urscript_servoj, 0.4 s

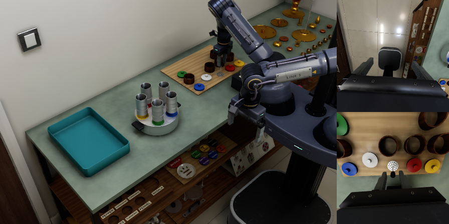R joints 77 34 -48 99 48 47 -60, -88 -598 892, 0 0 -100, -100 -5 0, 34. L joints -40 37 -4 79 -14 77 41, 444 -33 1129, 0 0 -100, 0 -100 0, 110. Torso joints 575. Base. Camera 1230 483 2011, -49 -57 -66, -75 66 -2
servoj([1.3458, 0.5883, -0.8388, 1.7310, 0.8375, 0.8262, -1.0422]) # right
rq_move(176) # right
servoj([-0.7064, 0.6491, -0.0782, 1.3759, -0.2378, 1.3385, 0.7198]) # left
rq_move(0) # left
set_torso([0.575])
set_base([0.000, 0.000, 0.0000])

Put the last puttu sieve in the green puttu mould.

servoj([1.3448, 0.5874, -0.8400, 1.7307, 0.8356, 0.8267, -1.0409]) # right
rq_move(254) # right
set_base([0.000, 0.000, -0.0003])
